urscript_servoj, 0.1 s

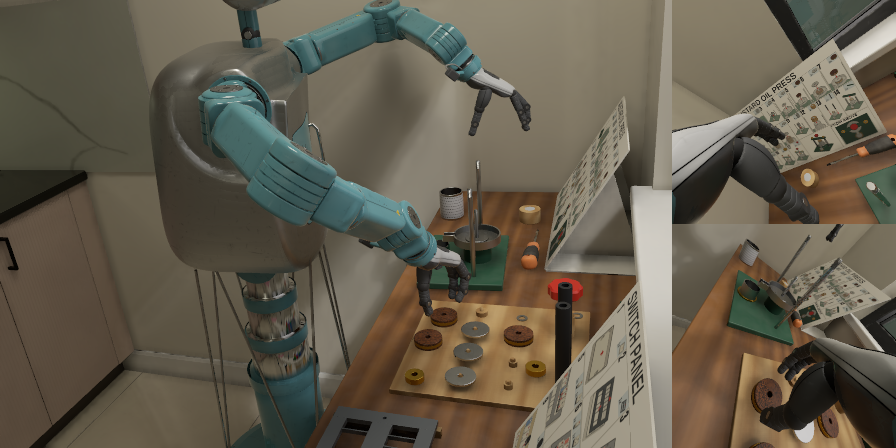R joints 90 65 -126 122 32 -26 47, 388 -224 52, 0 0 -100, 73 68 0, 54, tips 15 12 124, 24 81 125, 7 81 125. L joints 111 40 -106 108 63 -71 80, 543 166 262, 0 0 -100, -100 -8 0, 96, tips 15 12 123, 24 -105 124, 6 -106 125. Torso joints 338. Base. Camera 380 -1303 680, -14 91 -39, 99 10 -12
servoj([1.5763, 1.1336, -2.1946, 2.1257, 0.5555, -0.4557, 0.8212]) # right
rq_move(112) # right
set_thumb([0.015, 0.012, 0.124]) # right
set_index([0.024, 0.081, 0.125]) # right
set_middle([0.007, 0.081, 0.125]) # right
servoj([1.9400, 0.6974, -1.8424, 1.8880, 1.0925, -1.2406, 1.3896]) # left
rq_move(0) # left
set_thumb([0.015, 0.012, 0.123]) # left
set_index([0.024, -0.105, 0.124]) # left
set_middle([0.006, -0.106, 0.125]) # left
set_torso([0.338])
set_base([0.000, 0.000, 0.0000])

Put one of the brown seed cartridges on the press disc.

servoj([1.5572, 1.1246, -2.1857, 2.1124, 0.5410, -0.4520, 0.8313]) # right
rq_move(109) # right
set_thumb([0.015, 0.011, 0.124]) # right
set_middle([0.007, 0.082, 0.125]) # right
set_base([0.000, 0.000, 0.0001])
